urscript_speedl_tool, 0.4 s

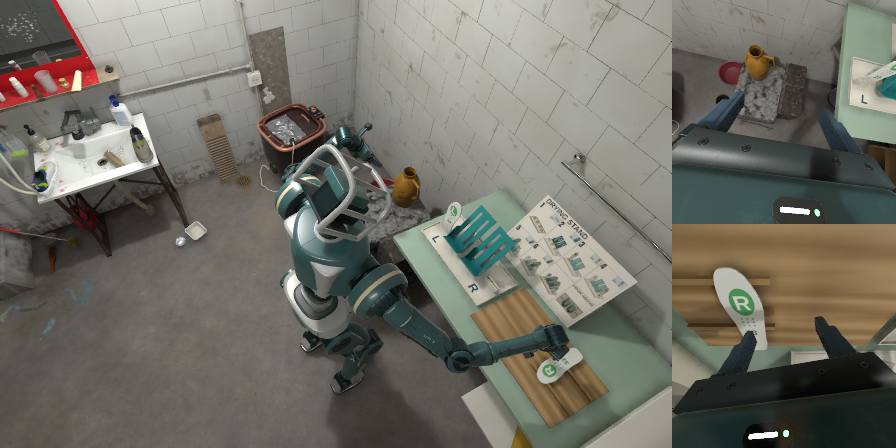R 725 1377 415, 29 95 13, -61 8 79, 82. L 153 1203 1162, 58 77 27, 43 0 -90, 104. Base. Camera 2292, 0 83 56, 100 0 0

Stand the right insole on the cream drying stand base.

speedl(in_tool([0.000, 0.000, 0.000, 0.00, 0.00, 0.00]), a=5) # right
rq_move(65) # right
speedl(in_tool([0.000, 0.000, 0.000, 0.00, 0.00, 0.00]), a=5) # left
rq_move(15) # left
set_base([0.048, -0.119, 0.021])
